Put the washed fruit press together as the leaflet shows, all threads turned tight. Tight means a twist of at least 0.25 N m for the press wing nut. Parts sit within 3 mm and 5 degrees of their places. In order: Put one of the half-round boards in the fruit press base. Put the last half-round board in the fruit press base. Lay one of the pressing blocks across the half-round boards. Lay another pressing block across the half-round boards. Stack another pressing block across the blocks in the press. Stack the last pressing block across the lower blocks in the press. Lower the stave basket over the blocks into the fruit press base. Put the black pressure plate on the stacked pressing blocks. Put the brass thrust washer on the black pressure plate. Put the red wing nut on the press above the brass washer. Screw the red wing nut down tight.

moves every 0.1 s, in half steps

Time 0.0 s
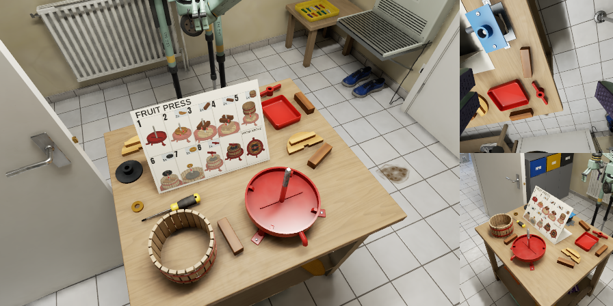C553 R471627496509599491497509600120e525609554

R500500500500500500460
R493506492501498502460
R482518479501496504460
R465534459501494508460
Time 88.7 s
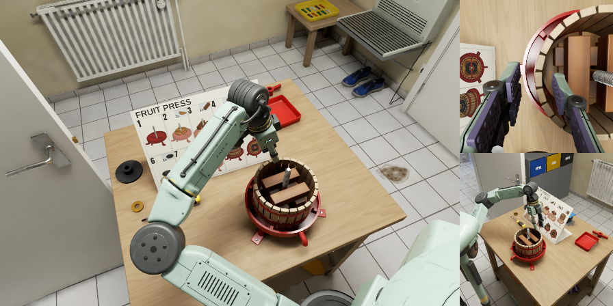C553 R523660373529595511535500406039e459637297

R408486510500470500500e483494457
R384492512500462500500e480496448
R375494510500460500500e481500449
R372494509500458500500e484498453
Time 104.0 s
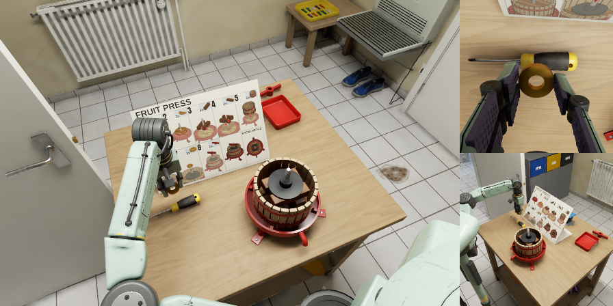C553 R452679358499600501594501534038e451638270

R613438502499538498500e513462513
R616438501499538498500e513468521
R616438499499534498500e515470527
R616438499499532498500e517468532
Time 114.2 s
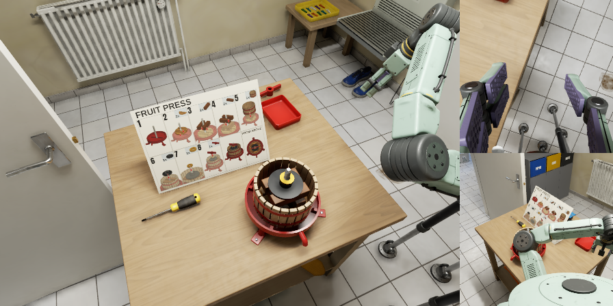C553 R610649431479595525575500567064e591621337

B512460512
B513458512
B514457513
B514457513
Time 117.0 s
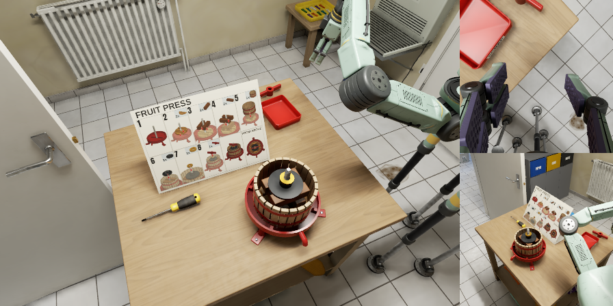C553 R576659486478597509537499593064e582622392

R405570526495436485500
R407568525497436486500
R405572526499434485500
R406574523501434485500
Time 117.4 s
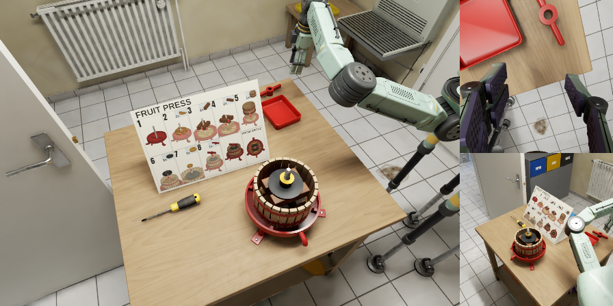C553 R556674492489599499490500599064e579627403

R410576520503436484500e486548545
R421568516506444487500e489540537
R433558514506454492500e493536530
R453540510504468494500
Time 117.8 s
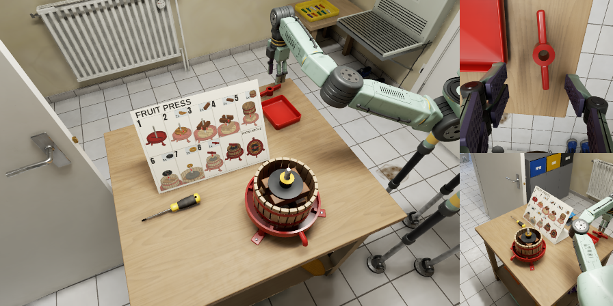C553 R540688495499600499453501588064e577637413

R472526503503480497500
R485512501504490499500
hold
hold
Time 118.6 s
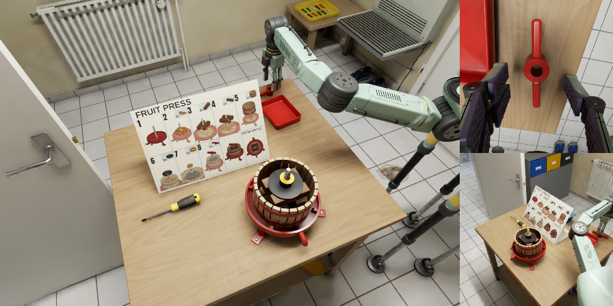C553 R537697495499600501447499585057e575642413

R498568501e493526498
R500552500
R500534500500502500478
hold
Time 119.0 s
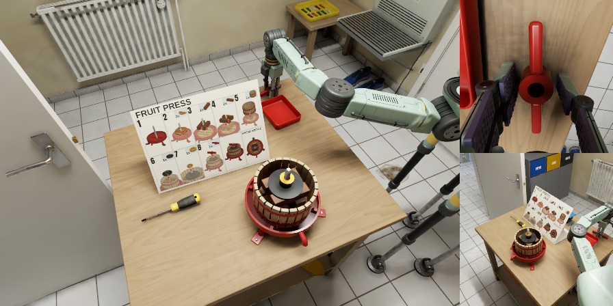C553 R537707495500600500448500585041e574647413

hold
hold
hold
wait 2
R499496498500500500490
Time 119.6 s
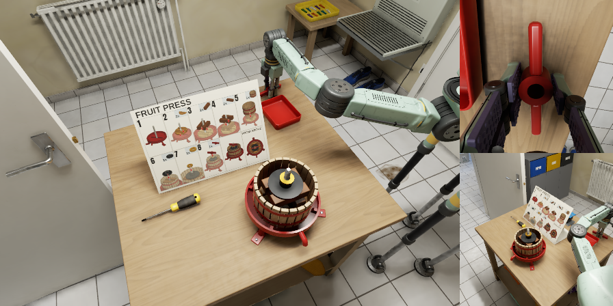C553 R537707495500600500448500585033e574648413

hold
hold
hold
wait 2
R502482499
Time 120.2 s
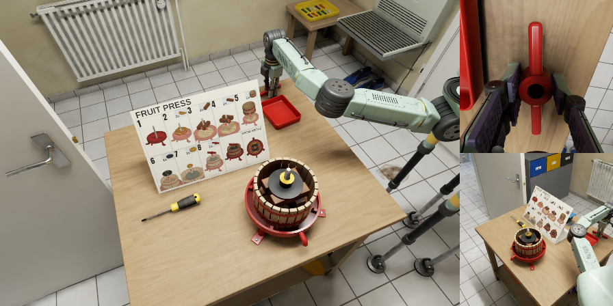C553 R537707495500600500448500585033e574647413

R501466496500498500500
R502448474500494500500
R502436449500490500500
R504430423500486500500e507454426
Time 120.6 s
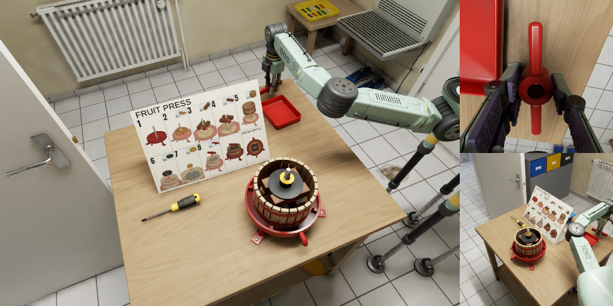C553 R537697490499600501444499583033e575643407

R504430404500482500500e511454412
R505432397499480498500e516460408
R505432395499480498500e521462411
R504430393499480498500e528462413
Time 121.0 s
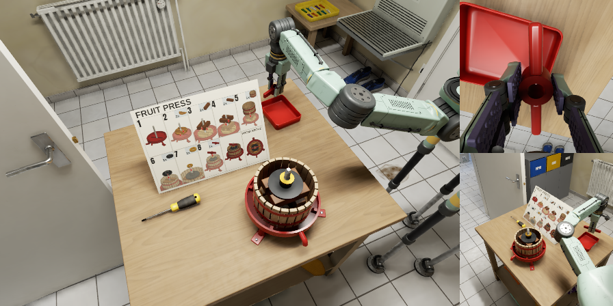C553 R538683468499600501433499574033e578634387

R504430391499478498500e533464415
R504434391497476499500e537466422
R502436394497476499500e539468428
R500438392499476498500e543472428
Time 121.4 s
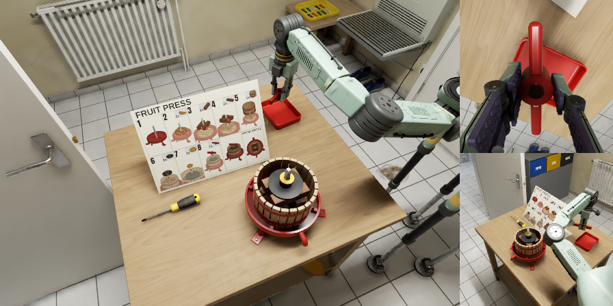C553 R539669445499600500421499562033e586626370

R498440389500472500500e547474432
R497444385500470500500e548476435
R495448386499470498500e547478444
R493452384499466498500e546482449
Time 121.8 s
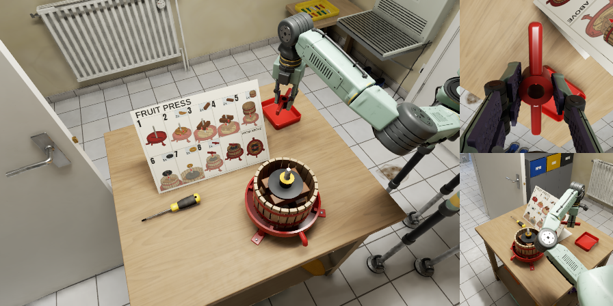C553 R538657421499600501410499544033e596621355

R490456381498462501500e547484452
R486462382500460500500e545484459
R485468379499456498500e541486465
R485476381499456498500e535490471
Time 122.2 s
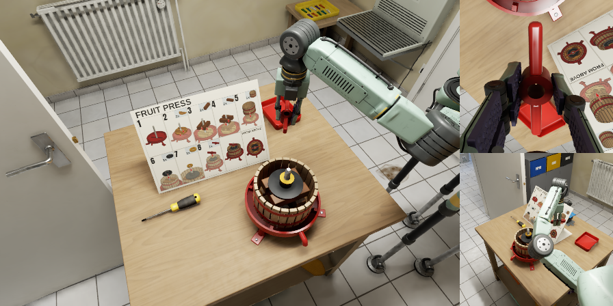C553 R536648395500600501401500514033e606618346

R485480381498456501500e533492474
R489484379498454501500e533496474
R496488381498456501500e532498475
R501496390500460500500e532500475
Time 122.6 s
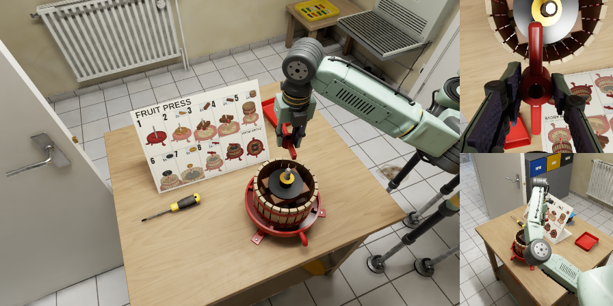C553 R534645368500600500402500481033e613617340

R504502410500468500500e527502478
R504502437498478501500e518502485
R504502461498488501500e512502492
R502500480498494501500
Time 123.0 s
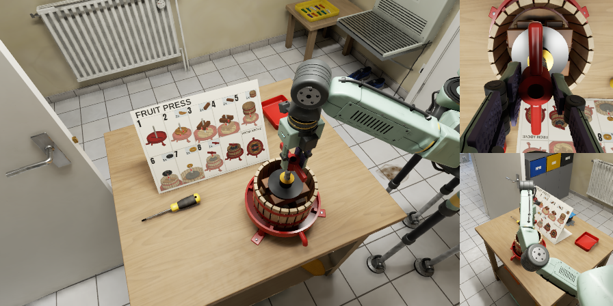C553 R535646353500600500407500463033e617618337

hold
R501498502500500500500
R501498502
hold
hold
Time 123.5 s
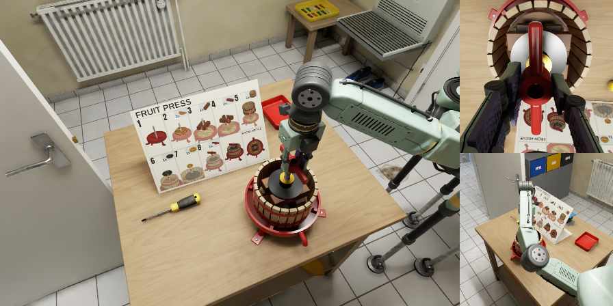C553 R535646353499600500407500463033e618618336

R494506502500502500500
R489514504500504500500
R491518503
R496518501500502500500
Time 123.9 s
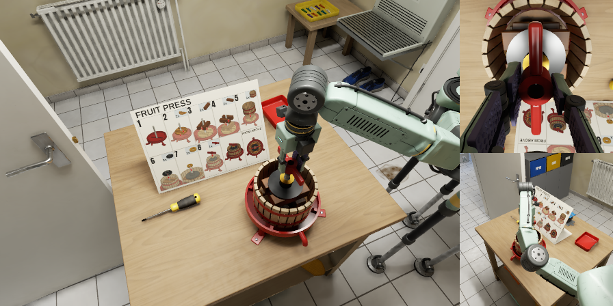C553 R533649353500600500407500464033e616619336

R500516500
R500512500
R500506500
R500502500500502500500
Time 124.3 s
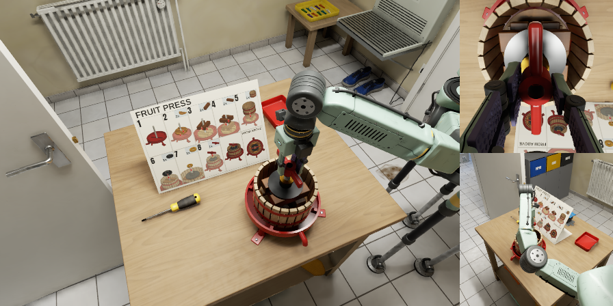C553 R533651353499600500406499465033e616621335

R500504500500516500500
R500504500500538500500
R500504500500568500500e497510497
R500504500500594500500
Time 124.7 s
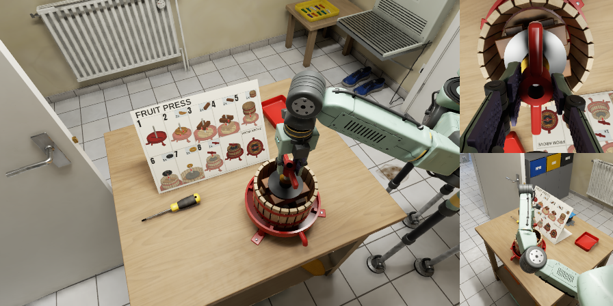C553 R533651353499600500400499492033e616622335

R500504500500604500500e494518494
R500502500500604500500
R500502500500606500500e492516496
R500502500500606500500
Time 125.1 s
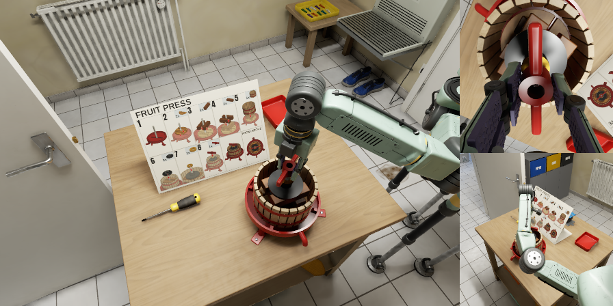C553 R533652353500600501424499565033e614626334

R500502500500606500500e493516498
R500502500500600500500
R500502500500562500500
R500500500500520500500
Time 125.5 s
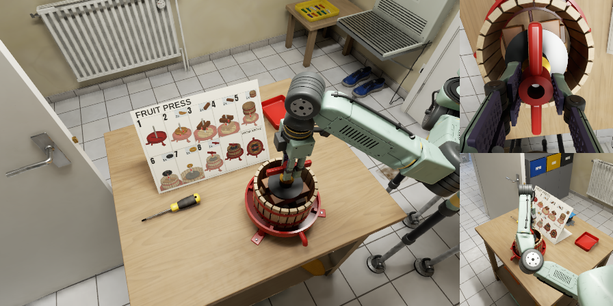C553 R533652353500600501480499598033e612629334

hold
hold
R500502500500500500540
R500502500500500500540
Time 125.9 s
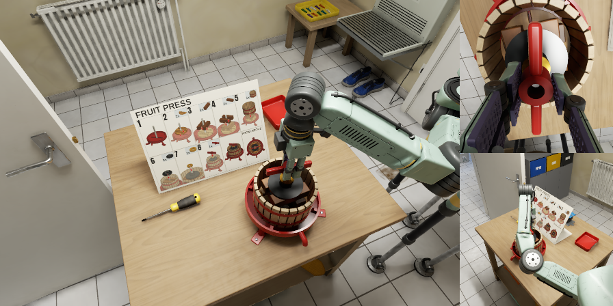C553 R533652353500600501481499598034e612629334

R500502500500500500540
R500500500500500500540
R500500500500500500536
hold
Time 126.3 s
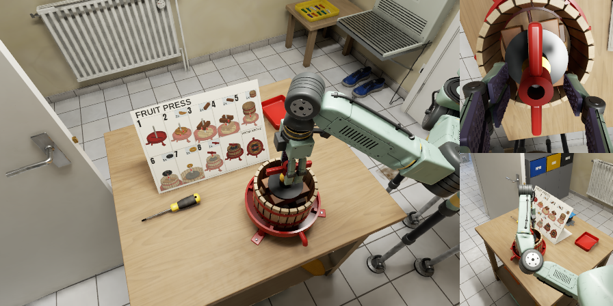C553 R533652353500600501481499598065e612629334

hold
hold
hold
hold
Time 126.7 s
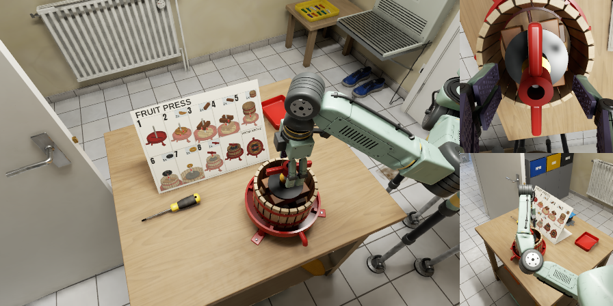C553 R533652353500600501481499598080e612629334

R504500499500500500540e508492497
R520500496500496500500e528484489
R539502489498494501500e548476480
R557506475500492500500e563488466
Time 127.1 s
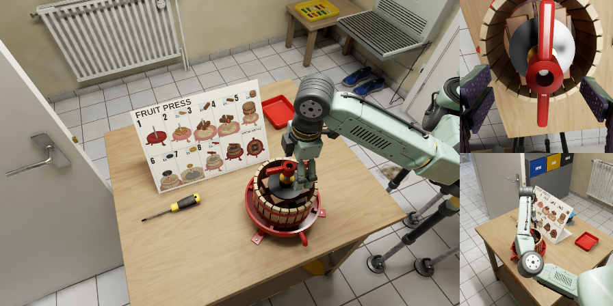C553 R539653352500600500479500598098e618626331

R566508457500488500500e569504460
R560512427502486499500e567512461
R543514403502484499500e557514468
R504510404500482500500e515510489
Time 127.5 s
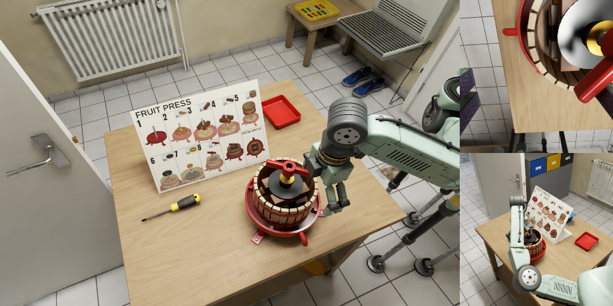C553 R550655335499600500467499595120e632628323

R464508419499482498500e470506510
R430506456499482498500e436498530
R413504493500482500500e418496544
R420502539498482501500e425496546
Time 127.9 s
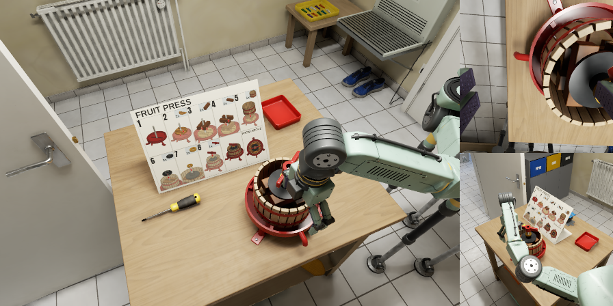C553 R535656328500600502455499589120e621628329

R441502575498482501500e445494537
R478500598498482501500e482494516
R521502601498482501500e515494493
R563502582498484501500e549494471
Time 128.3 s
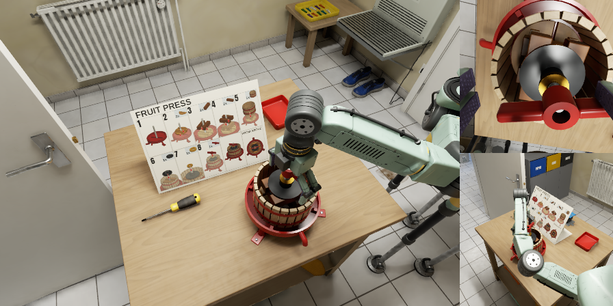C553 R534657348500600500443500582119e616627332

R591502550500484500500e573496459
R602502508502482499500e586502454
R595502468502482499500e587506458
R566502433504484499500e574506469
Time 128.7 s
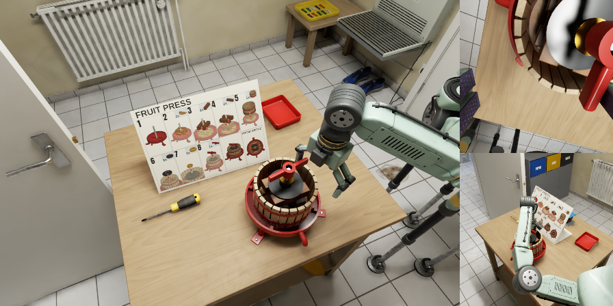C553 R554657347499600499433500574120e633627323

R531502411503484497500
R486502414501484497500
R448504433500482500500
R420504470500482500500e431496527
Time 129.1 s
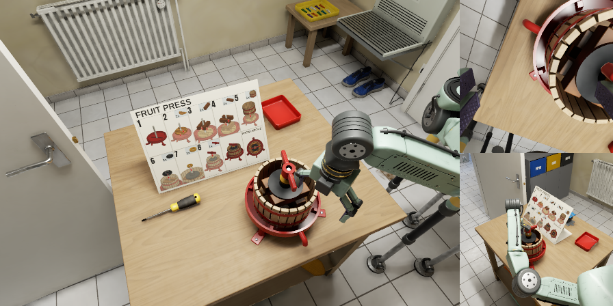C553 R546658331500600501423499564120e631628324

R411504511498482501500e420488539
R424502555498482501500
R451502586498482501500
R492502602498482501500
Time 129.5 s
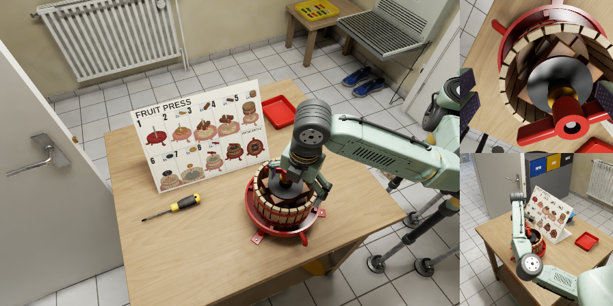C553 R535658344500600500416500554119e620627330

R532502601498484501500e516486497
R572502575501482502500e552484478
R595502544503482501500e575492466
R600502496502484499500e587498462
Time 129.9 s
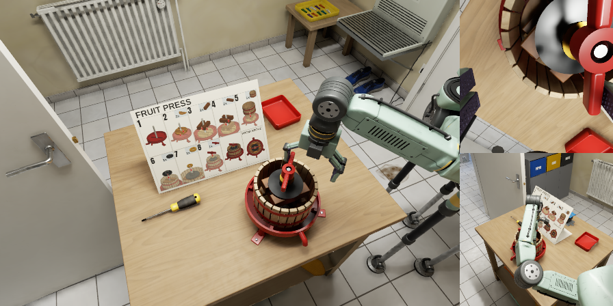C553 R551659358499600500409499542120e629625326

R585500457501484497500e584502468
R550502428501484497500e562508477
R511502414502484499500e532510487
R468502422502482499500e487506500
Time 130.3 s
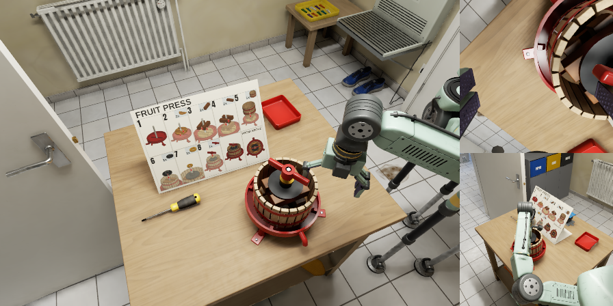C553 R559659342499600500405499531120e643626321

R433504446499482498500e448502515
R411504488499482498500e421498529
R406504529500482500500e413494538
R428504568498482501500e428494537
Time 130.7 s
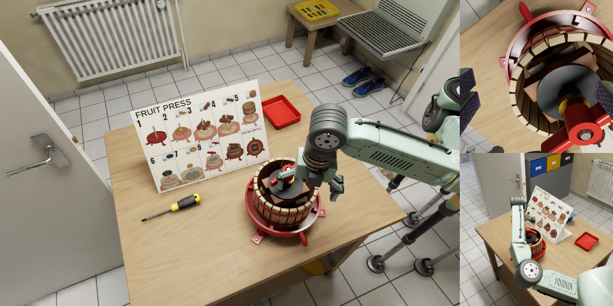C553 R541660342501600501401500517119e628626326

R457502597496482501500e444502529
R503502604498484501500e483496512
R543502595501484502500
R577500567501484502500
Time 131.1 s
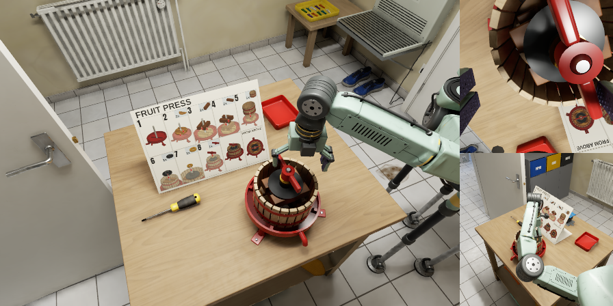C553 R544661363500600499400500504120e623624329

R594502529502484499500
R590502485502482499500
R571502447502482499500e582504468
R535502421502482499500e558506478
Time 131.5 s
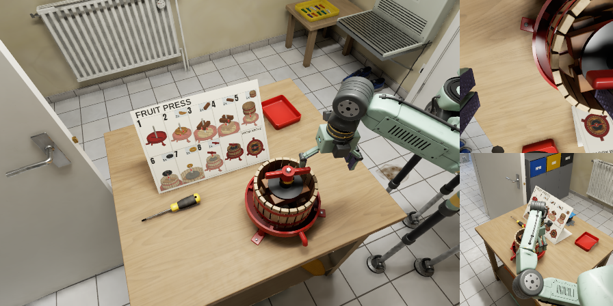C553 R561661358499600500400499491120e639624323

R492502414501484497500e520508491
R450504428501482497500e475504506
R419504460500482500500e437500519
R406502502498482501500e416496532
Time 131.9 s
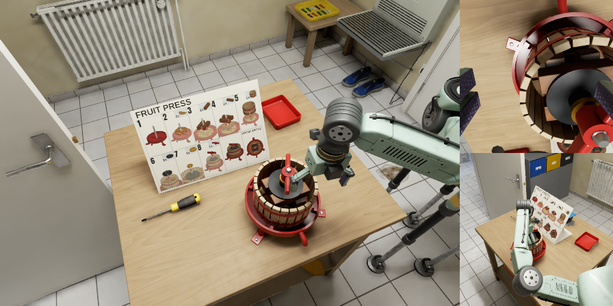C553 R549662345500600501403500478119e636625323

R408504539498484501500e411494543
R432504563498486501500e429494539
R462502570498488501500e455492530
R486500559499492503500e479492518
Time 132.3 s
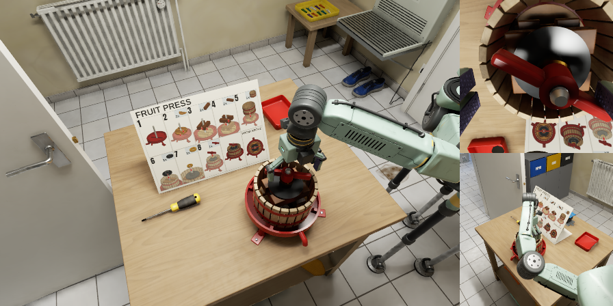C553 R537662358501600500405501468120e620624331

R499500540501494502500e494494506
R503500520
hold
hold
